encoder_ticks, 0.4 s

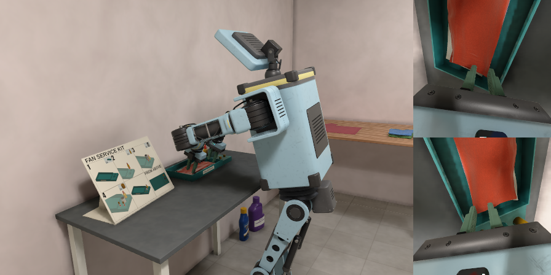R joints 85 45 -96 106 51 -70 -15, 492 -218 50, 34 -4 -94, 94 -6 34, 26. L joints 85 10 -95 84 52 -75 -14, 508 -14 49, 35 -2 -94, -93 8 -35, 26. Torso joints 492. Base. Camera -425 1404 635, 49 -84 -24, -87 -49 -4
3014,2557,959,3258,2631,1246,1873,26,3011,2157,969,3006,2638,1190,1893,26,492,0,0,2048

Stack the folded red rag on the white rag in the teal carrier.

3016,2558,960,3260,2632,1245,1872,26,3013,2157,971,3006,2640,1189,1891,26,492,0,0,2048
